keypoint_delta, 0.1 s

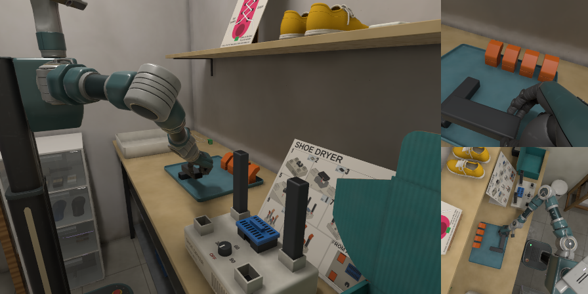R -97 406 981, -25 88 41, 85 0 53, 32, tips 15 24 124, 24 71 126, 6 71 125, -10 40 59, -21 40 54. Base. Camera 497, 0 30 96, 100 1 0

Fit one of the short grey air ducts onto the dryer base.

R500480500512501506488501492t501512497i499492498m500493498r500501498l500501499 B500500500
